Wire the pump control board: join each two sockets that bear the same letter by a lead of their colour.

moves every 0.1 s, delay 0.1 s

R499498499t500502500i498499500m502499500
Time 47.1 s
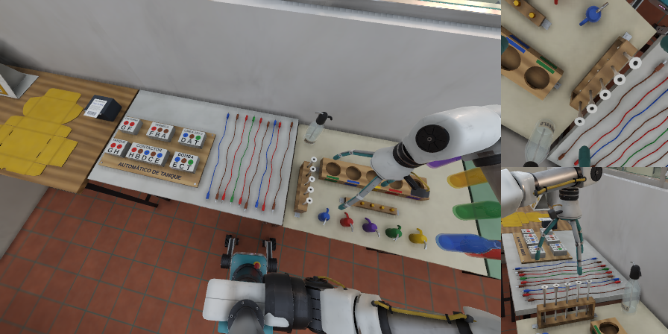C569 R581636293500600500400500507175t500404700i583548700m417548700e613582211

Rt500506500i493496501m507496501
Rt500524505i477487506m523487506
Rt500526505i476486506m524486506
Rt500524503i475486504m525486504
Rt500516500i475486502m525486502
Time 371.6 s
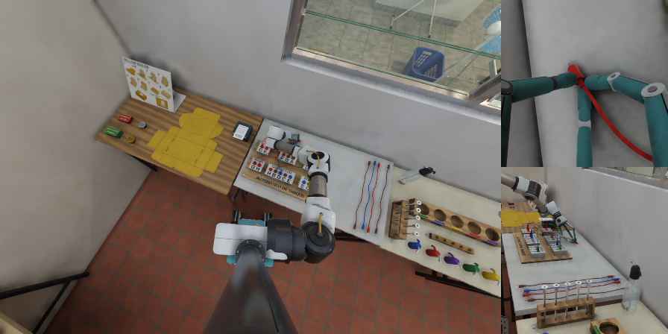C569 R582785416565573520430568479007t500484700i506503700m494503701e577690331

hold
Rt500497499i503502499m497502499
hold
hold
Rt500496500i504502500m496502500
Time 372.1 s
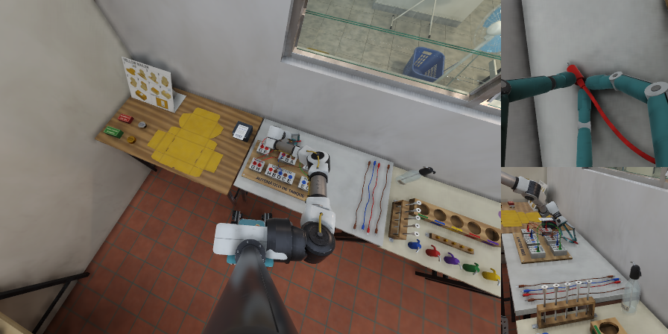C569 R582786416565573520430568479011t500482699i508504698m493504700e577690331

Rt500495500i504502500
Rt500495500i505503500m497502499
Rt500495500i505503500m497502499
Rt500494501i505503501m496502500
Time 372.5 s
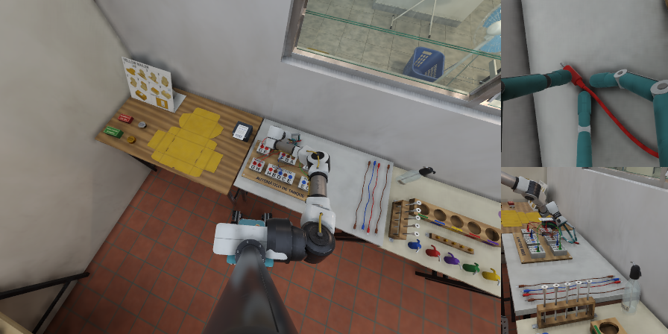C569 R582786416565573520430568479021t500476699i512507698m489506699e577690331

Rt500494500i506503501m495503500
Rt500495500i506504501m495503500
Rt500495499i506504501m495503500
R499499498t500494500i506506502m494503501
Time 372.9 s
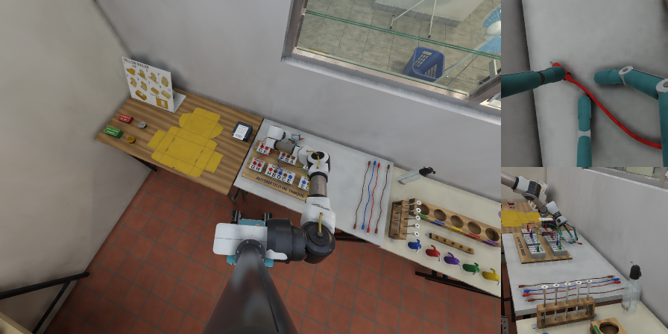C569 R582785416565573520430568479034t500469700i518509699m484509699e577690331

Rt500494500i506507502m494504501
Rt500494500i505507502m493505502
R500497498499500503500i505508502m494506502
R501491499497500509500i505508501m494507501
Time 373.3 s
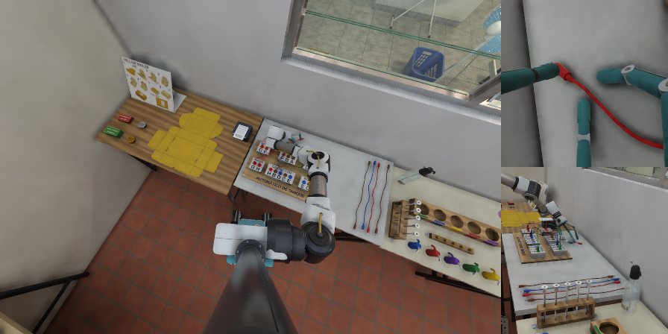C568 R582785416565573520430568479044t500461699i520511699m479511699e577690331

R502486499496500514500m495507501
R503482500495500518500i504506500m496507500
R503480500495500519500i506502500m495503500
R503479500494500520500i506500500m495501500
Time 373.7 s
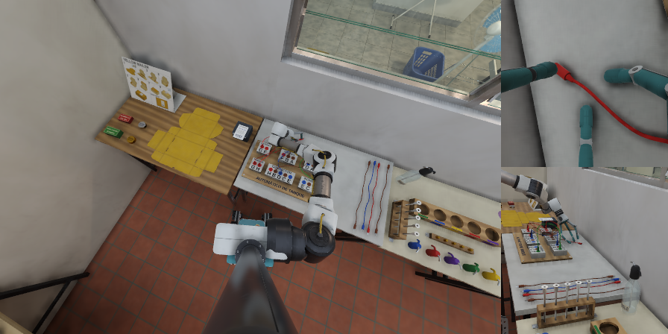C569 R582783415556581517422558476056t500459699i524518700m473518700e584686330

R503480500494500520500i506500499m494500499e522482496
R503480501494500520500i505501499m495501499
R502480500494500520500i505502499
R502480500495500520500i503501500
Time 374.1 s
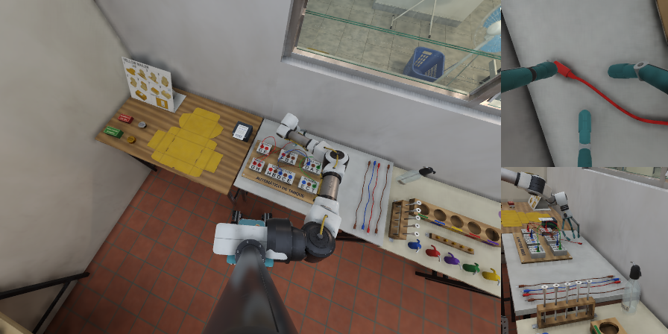C569 R581778415536593511411538473065t500459699i532519699m467520699e592680328

R502483500496500516500
R501488500497500510500
hold
hold
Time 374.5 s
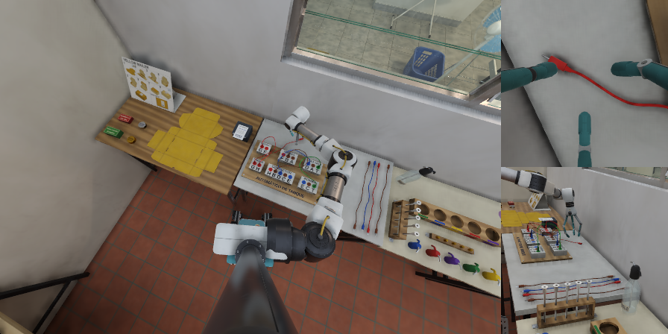C569 R581773415518598506406519472068t500459699i535520699m465520699e596676326

hold
hold
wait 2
Ri497498501m503498501
hold
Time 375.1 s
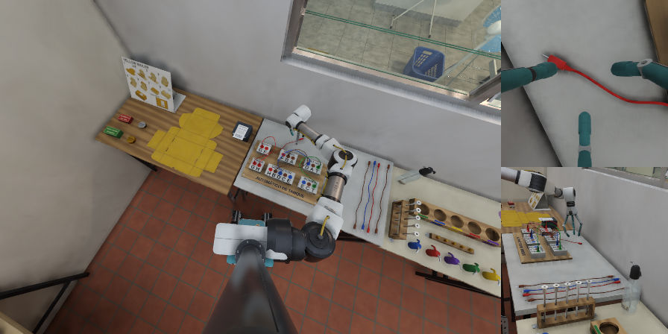C569 R581773415517598505406517471068t500459699i535520699m465520699e596676326

Ri497498501m503498501
Ri496498500m504497500
Ri495498500m505497500
Ri495497500m505497500
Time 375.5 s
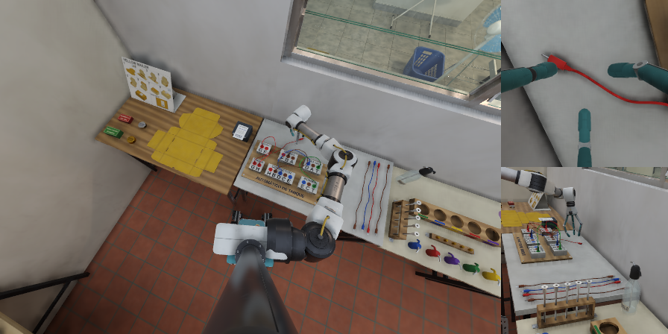C569 R581773415517598505406517471062t500459699i531518700m469518700e596676326

Ri496497500m505498500
Ri496497500m505497500
Ri495498500m505497500
Ri495498500m504497500
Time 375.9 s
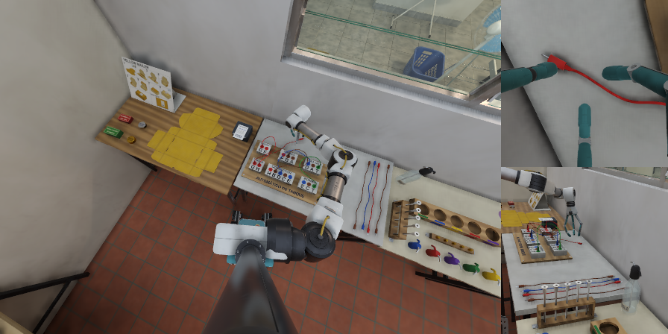C569 R581773415517598505406517471052t500459699i525514700m476514700e596676326

Ri495497500m505497500
Ri495497500m505497500
Ri495497500m505497500
Ri495497499m505497499
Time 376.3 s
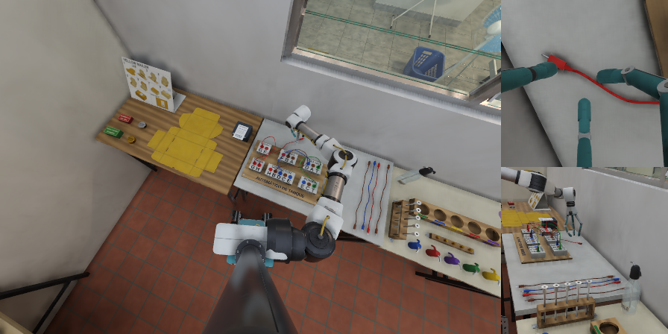C569 R581773415517598505406517471043t500459699i519511700m482510700e596676326

R498501498500500502500
R497507498499500505500
R496512498498500508500
R495515498497500510500
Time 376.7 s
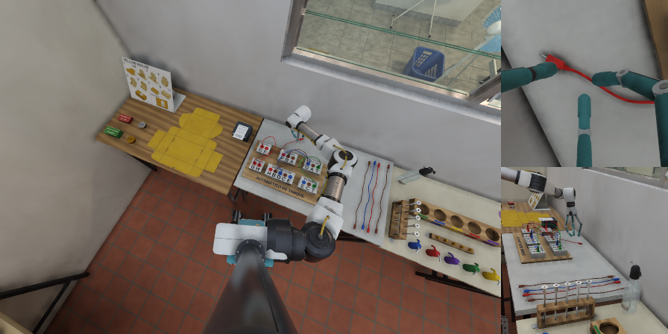C569 R580774415515599505405515471035t500459699i514508699m486508699e597676326

R495514497497500509500
hold
R498502499500500503500
hold
